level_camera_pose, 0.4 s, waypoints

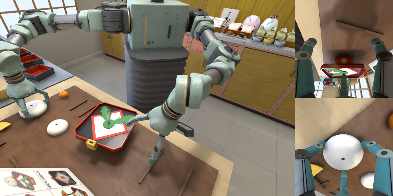R -497 480 486, 0 100 0, 98 0 -19, 98, tips 0 -59 147, 49 28 146, -49 28 147. L 26 425 313, -35 93 13, 14 19 -97, 142, tips 0 82 147, 71 -41 147, -71 -41 147. Base. Camera 515, 3 63 78, 100 -5 0
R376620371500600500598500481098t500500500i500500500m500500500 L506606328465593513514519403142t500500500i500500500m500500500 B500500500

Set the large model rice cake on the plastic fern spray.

R392602366500600500598500481083t500514500i481490498m519490499 L507606328
